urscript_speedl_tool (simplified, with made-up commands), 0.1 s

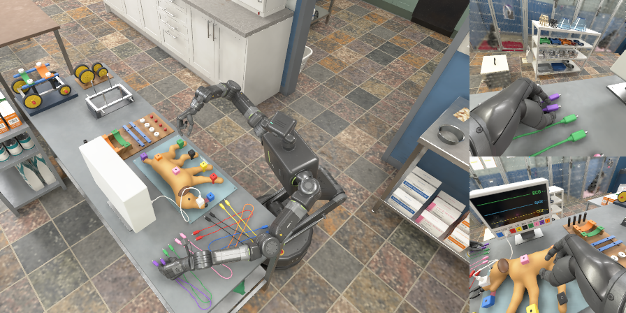R -201 1195 1158, 7 74 -67, -100 0 -10, 9, tips 15 29 124, 15 64 125, 6 44 74, -10 40 66, -22 39 60. L -252 1428 573, -47 71 52, 74 0 67, 9, tips 15 -29 124, 15 -64 125, 6 -44 74, -10 -40 66, -21 -39 59. Base. Camera 1446, 3 76 65, 100 -5 0

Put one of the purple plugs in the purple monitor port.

right: speedl(in_tool([0.000, 0.000, 0.000, 0.00, 0.00, 0.00]), a=5)
right: rq_move(229)
right: set_thumb([0.000, 0.000, 0.000])
right: set_index([0.000, 0.000, 0.000])
right: set_middle([0.000, 0.000, 0.000])
right: set_ring([0.000, 0.000, 0.000])
right: set_little([0.000, 0.000, 0.000])
left: speedl(in_tool([-0.010, -0.002, 0.004, 0.00, 0.00, 0.00]), a=5)
left: rq_move(230)
left: set_thumb([0.000, 0.000, 0.000])
left: set_index([0.000, 0.000, 0.000])
left: set_middle([0.000, 0.000, 0.000])
left: set_ring([0.000, 0.000, 0.000])
left: set_little([0.000, 0.000, 0.000])
set_base([0.000, 0.000, 0.00])
